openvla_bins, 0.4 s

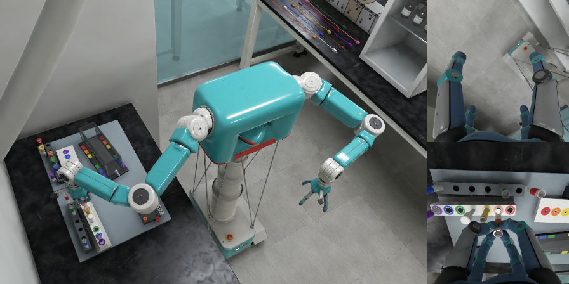R -532 233 1465, -8 61 79, 22 -76 61, 8, tips 0 -10 123, 11 0 122, 0 11 123, -11 0 123. L 437 236 1559, -9 61 79, -86 34 -37, 126, tips 0 73 123, 73 0 123, 0 -73 123, -73 0 123. Base. Camera 1483, 9 -61 -79

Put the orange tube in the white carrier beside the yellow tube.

126 141 144 128 128 128 0 128 128 128 128 128 128 128 128 128 128 128 128 128 128 128 128 128 128 255 128 128 128 128 128 128 128 128 128 128 128 128 128 128 128
